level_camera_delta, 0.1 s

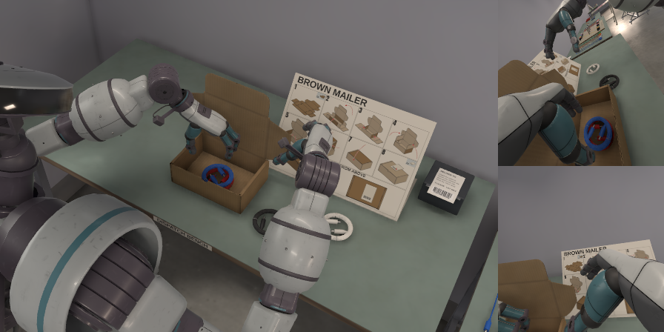R 155 1018 1062, -41 70 58, 66 -21 72, 106, tips 21 -5 153, 30 121 155, 6 121 154. L -69 1127 1144, 2 100 6, -100 2 10, 82, tips 21 -7 153, 29 -109 155, 6 -109 155. Base. Camera 2053, 3 72 69, 100 -3 0

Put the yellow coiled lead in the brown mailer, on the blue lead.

R514503530501508504500t500500500i500501500m500500500 L523503490500505500501t500500500i500500500m500500500 B500500500
